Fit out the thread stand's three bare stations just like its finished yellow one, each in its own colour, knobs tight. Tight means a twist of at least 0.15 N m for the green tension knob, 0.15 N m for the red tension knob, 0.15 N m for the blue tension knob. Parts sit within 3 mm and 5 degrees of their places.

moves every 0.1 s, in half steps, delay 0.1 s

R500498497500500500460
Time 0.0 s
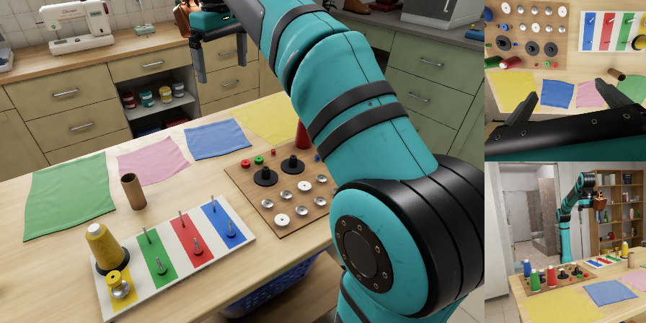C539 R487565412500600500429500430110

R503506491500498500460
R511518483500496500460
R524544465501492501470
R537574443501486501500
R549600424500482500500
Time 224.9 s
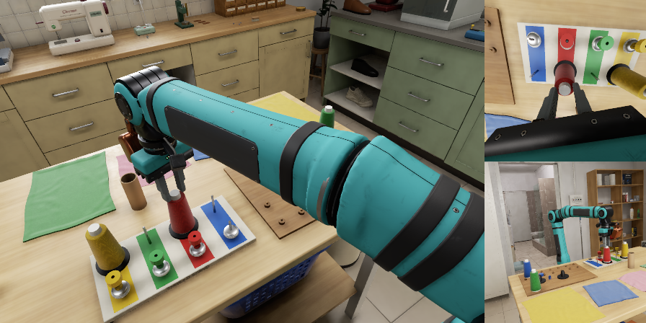C539 R457613366500600500432500426030

R578470548500476500500
R610486569500466500500
R632502581500458500500
R642514588502454499500
R646524590502454499500
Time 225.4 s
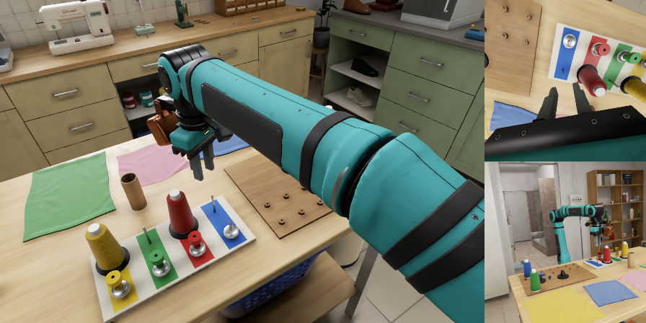C539 R476609379499600499450499413030

R645530590502454499500
R646534590501454497500
R646536589501454497500
R645538591501454498500
R645540589502454498500
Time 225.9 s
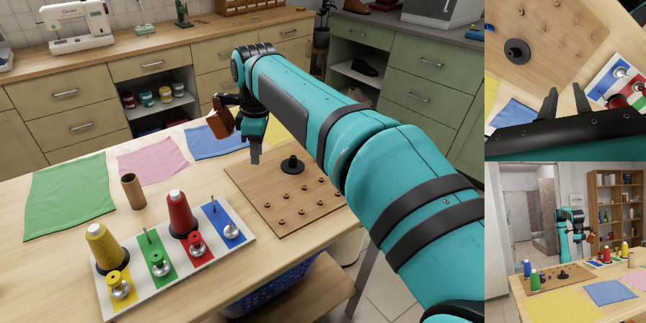C539 R506616398499600500482499402030

R645544589502454498500
R643546587502456498500
R637548584502458498500
R628548579502460496500
R605544564502466496500
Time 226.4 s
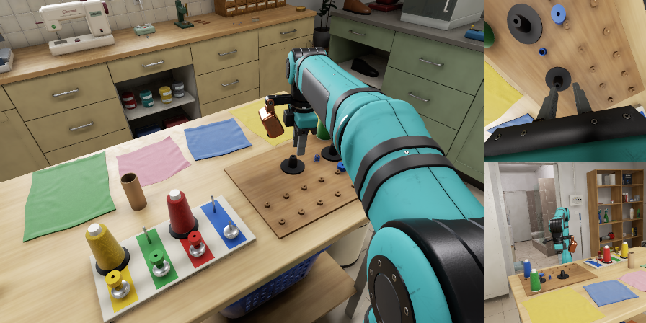C539 R536625417499600500514500401030

R583538549501474496500
R555530531500482498500
R532522519
R514518508
R506516502
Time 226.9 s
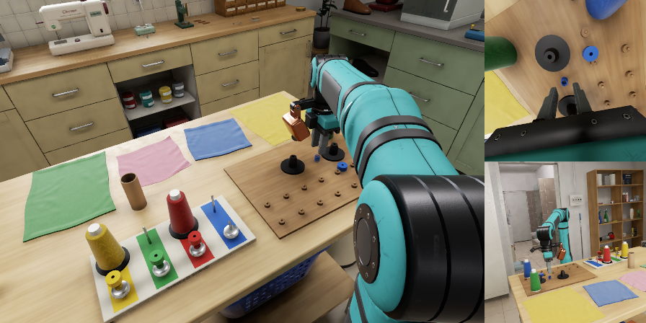C539 R550633426499600500530500405030

R503512499
R501508498
hold
hold
hold
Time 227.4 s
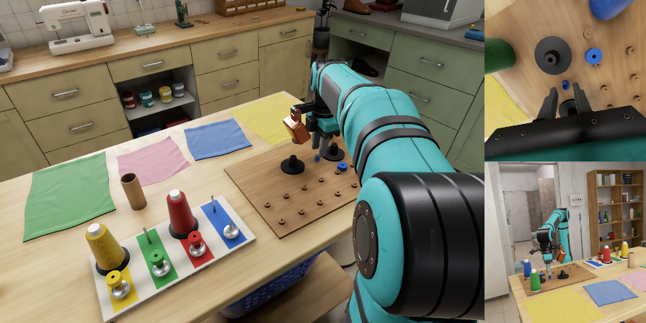C539 R551635426500600500530500405030

hold
hold
R499498496
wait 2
R499504497
R497510497
R497522497
R497528495
R499526497
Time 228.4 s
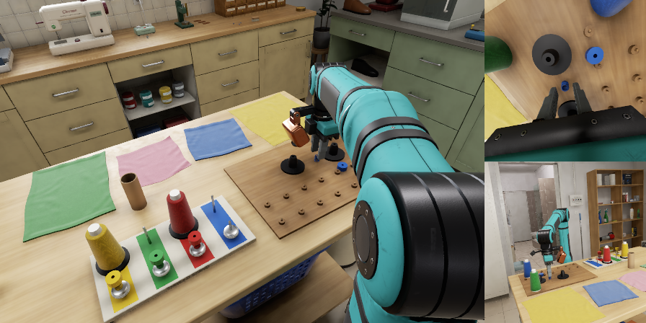C539 R550638426500600500530500405030

R499518497
R499510497
hold
hold
hold
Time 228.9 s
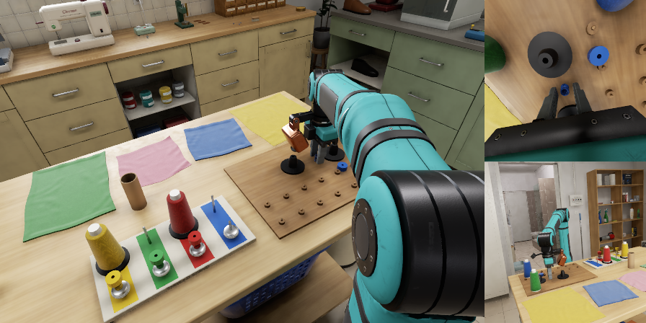C539 R550642426500600500530500405030

R501496498500498500479
hold
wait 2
R501496496
R499484496
R496466492
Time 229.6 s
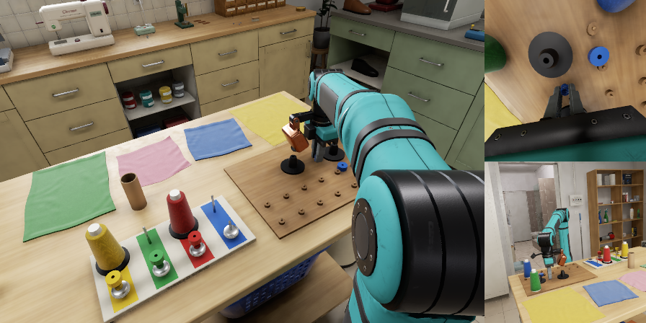C539 R550642426500600500531500405014

R479440474
R456420452
R430416425
R409426404500498500500
R397442389
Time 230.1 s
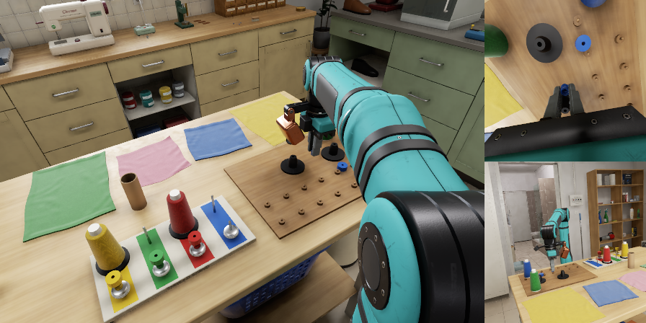C539 R544630419500600500531500405014

R391454383
R388466379499498502500
R386474378499496502500
R387482376
R387486378
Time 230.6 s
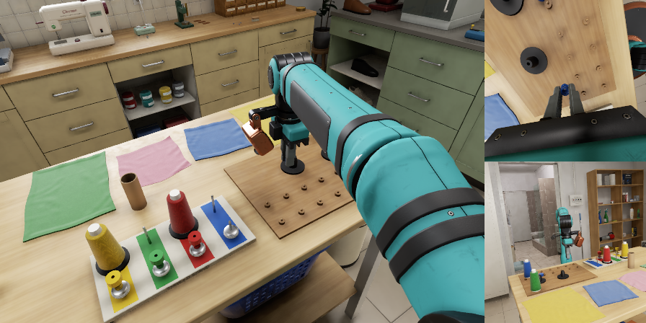C539 R521620396501600500532500405014

R389494379499498502500
R393498387499496502500
R406506398
R420510414
R438512431
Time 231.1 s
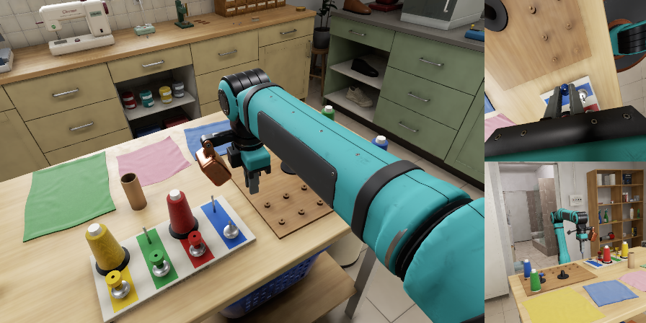C539 R498619371501600501534501406014

R451514446
R465514462
R476516472
R485516482
R491516488499498502500
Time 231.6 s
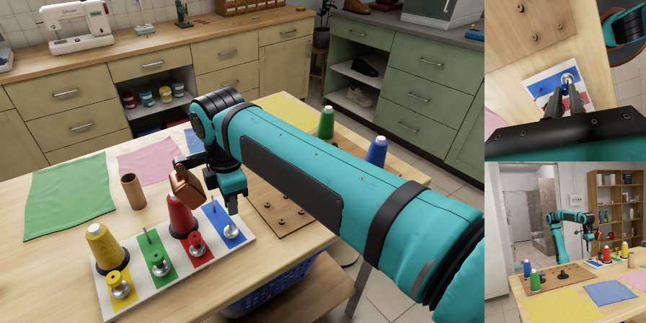C539 R487622360501600501534500406014

R496516494
R499516497
R501512498
R501508498
R501504498
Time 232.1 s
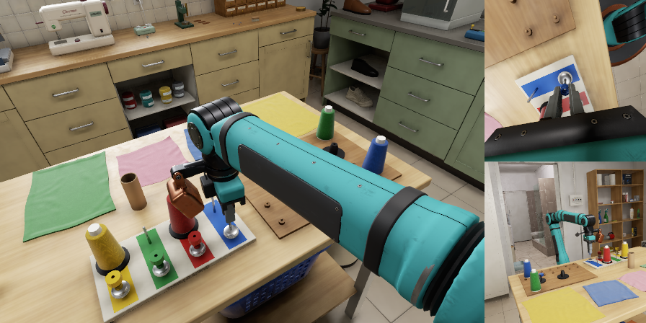C539 R486626359500600500535500406014

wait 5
R503498499
hold
R502498501
R502498501
hold
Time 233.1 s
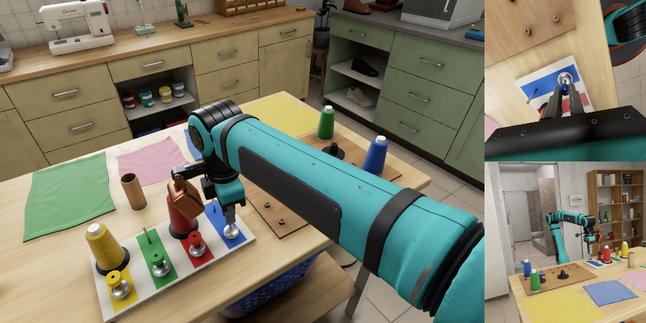C539 R486627359500600500535500406014

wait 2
R503502499
R503508499
R503510499
R503510499
R503512499
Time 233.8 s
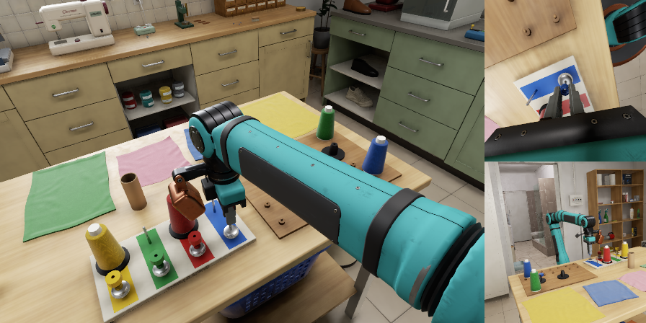C539 R486628359500600500535500406014

R503514499
R503514499
R503512499
R503512499
R503512499
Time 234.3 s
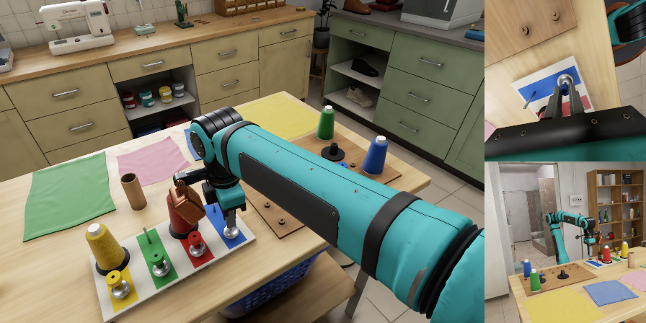C539 R486631359500600500535500406014

R503512499
R503512499
R503512499
R503510499
R503508499
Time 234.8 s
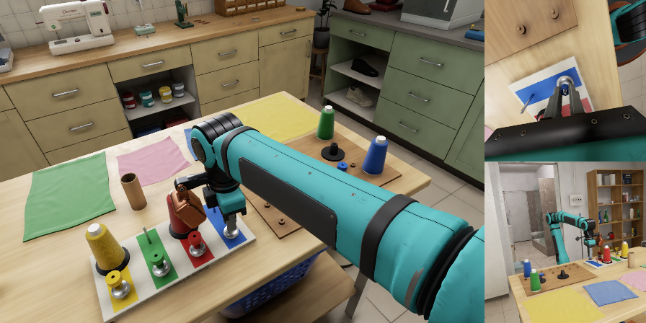C539 R486634359500600500535500406014

hold
hold
hold
hold
R503498499500500500526
hold
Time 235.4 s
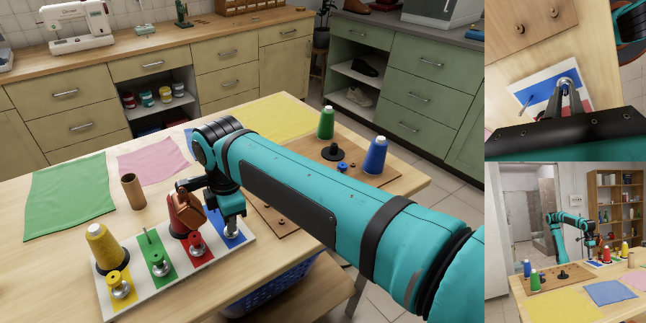C539 R486635359500600500535500406014

hold
hold
R502492501
R504480501
R519470511500498500500
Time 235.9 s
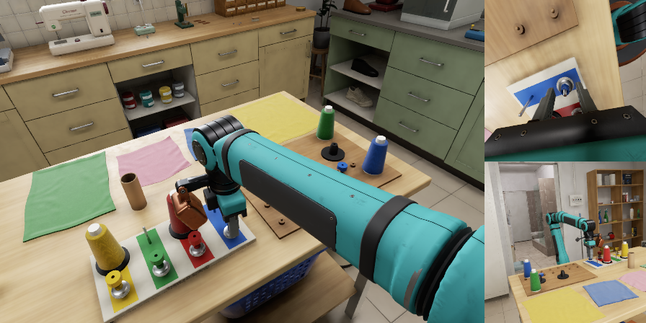C539 R486635359500600500535500406040

R543464527500494500500
R573466549500490500500
R599472566500486500500
R615482577501484498500
R625488585501482498500
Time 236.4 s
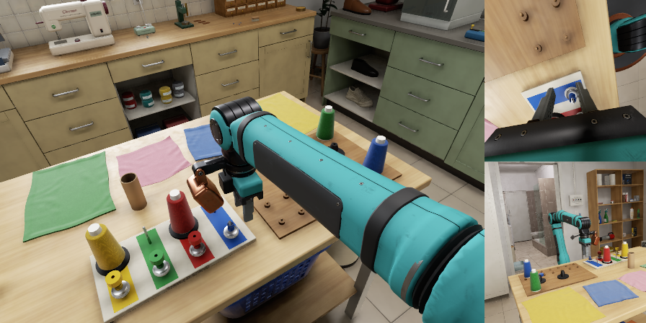C539 R497628366499600500540500408040

R630492587501482498500
R633498591501482498500
R637500591502482496500
R640504593502480497500
R640506594502480497500
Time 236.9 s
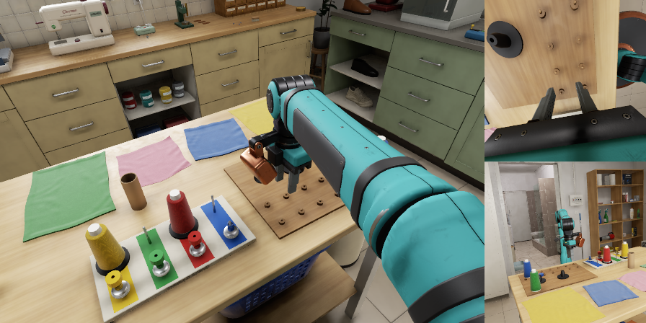C539 R523627385499600500552500414040

R639510594501480498500
R636514591501482498500
R628516586501482498500
R615518577501484496500
R593518560501486496500
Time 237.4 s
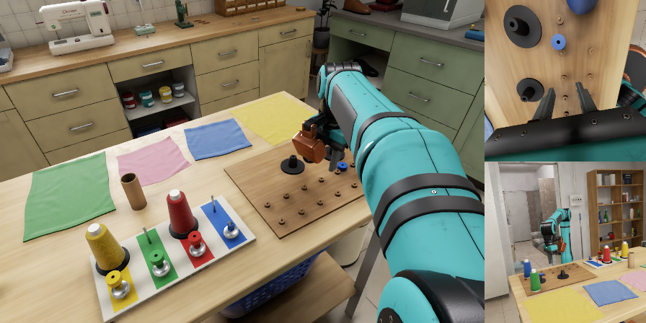C539 R552629405498600500563501422040

R570516544
R544516526501494499500
R525514514
R510516507
R504516501
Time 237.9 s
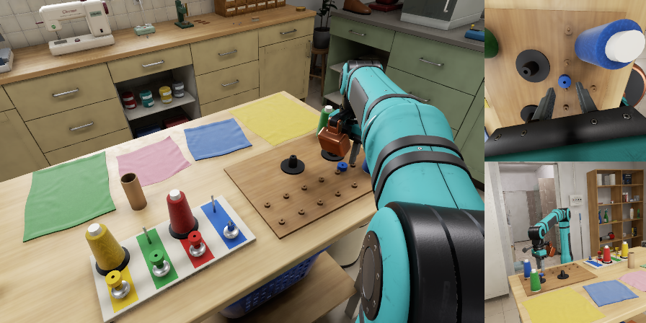C539 R566633414499600500568500427040

R501512499
R501506499
R500502497
hold
hold
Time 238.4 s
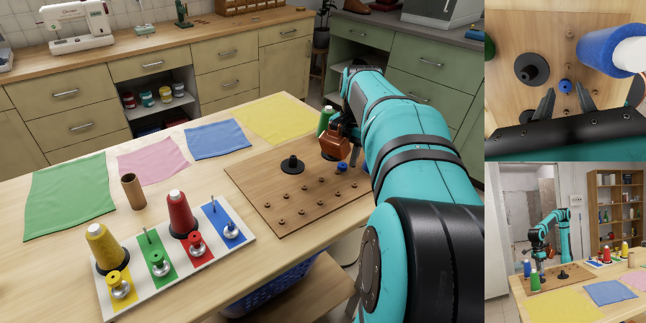C539 R566636415500600500568500427040

hold
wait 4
R498510496
R496522496
R497530497
R499526499
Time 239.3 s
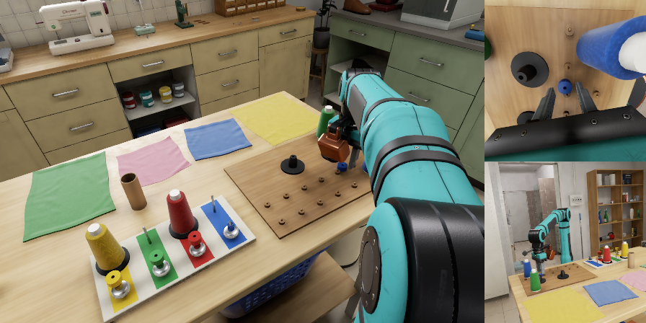C539 R566639414500600500568500427040

R500516497
hold
hold
hold
R500498497500500500479
hold
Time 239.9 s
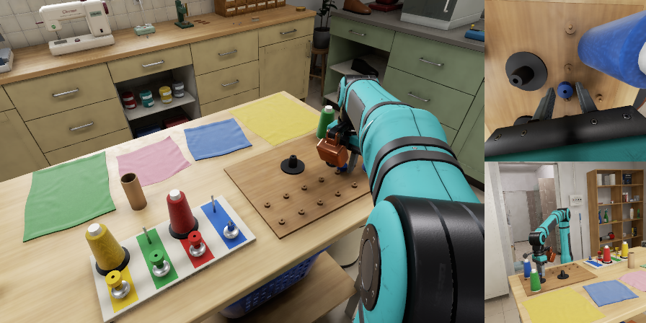C539 R566642414500600500568500427040

hold
hold
R500496497
R500484497
R497468497500498500490
R484456488500492500500
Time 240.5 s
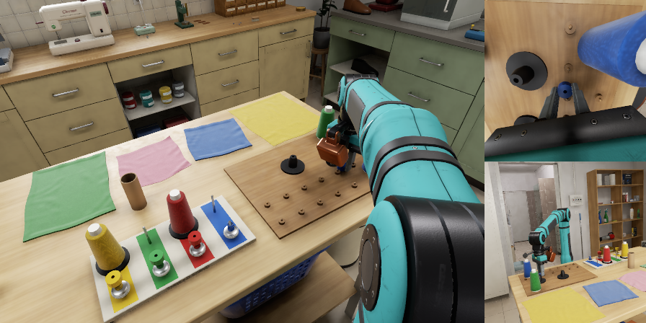C539 R566641414500600500568500427025

R465454473500484500500
R430454449500470500500
R399458428500458500500
R377462411500448500500
R366466404501442502500
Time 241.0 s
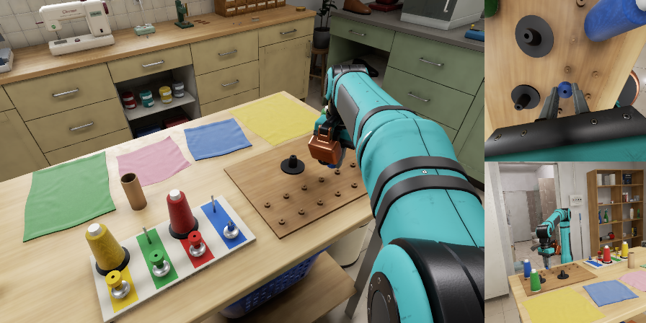C539 R553632406501600500581499441025

R361468400499440503500
R361472400499438503500
R360474399498438501500
R362478401499438503500
R364480402499442502500
